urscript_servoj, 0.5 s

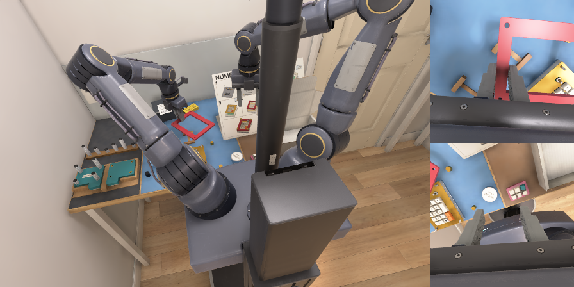R joints -27 12 15 113 -19 70 66, 310 -60 1117, 0 0 -100, -27 -96 0, 50. L joints 21 35 30 101 -42 53 -24, 485 205 977, 7 -8 -99, -81 -59 -1, 16. Torso joints 573. Base. Camera -325 138 1590, 70 -6 -71, -19 -98 -10
servoj([-0.4662, 0.2020, 0.2610, 1.9770, -0.3358, 1.2255, 1.1540]) # right
rq_move(139) # right
servoj([0.3707, 0.6085, 0.5269, 1.7550, -0.7320, 0.9310, -0.4134]) # left
rq_move(217) # left
set_torso([0.573])
set_base([0.000, 0.000, 0.0000])

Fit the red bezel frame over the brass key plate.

servoj([-0.4666, 0.2024, 0.2610, 1.9757, -0.3365, 1.2260, 1.1543]) # right
servoj([0.4260, 0.5311, 0.6726, 2.0084, -0.7491, 0.8951, -0.8059]) # left
rq_move(236) # left
set_base([0.000, 0.000, -0.0003])
